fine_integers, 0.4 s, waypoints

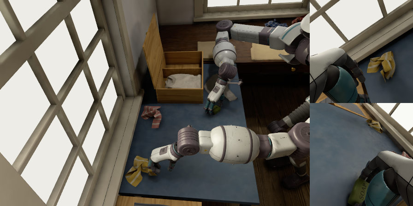R 615 -153 24, 1 1 -100, 93 38 1, 60, tips 21 17 153, 30 97 155, 6 98 154. L 1055 246 174, 0 0 -100, -92 38 0, 31, tips 21 -32 153, 30 -84 154, 6 -83 155. Base. Camera 1153 883 1156, -12 -73 -67, -96 26 -11
61473,-15319,2400,17515,26076,148,6032,2131,1682,15348,2954,9720,15454,573,9789,15435,105517,24606,17391,17478,-26085,-10,3078,2138,-3228,15347,2981,-8360,15444,609,-8330,15466,0,0,0

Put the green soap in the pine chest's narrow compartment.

61404,-15334,3645,17399,26151,153,4505,2341,4375,14851,2953,7931,15163,579,8704,15248,105511,24607,17399,17478,-26085,-9,3095,2146,-3211,15325,3001,-8397,15448,619,-8386,15472,-1,1,1
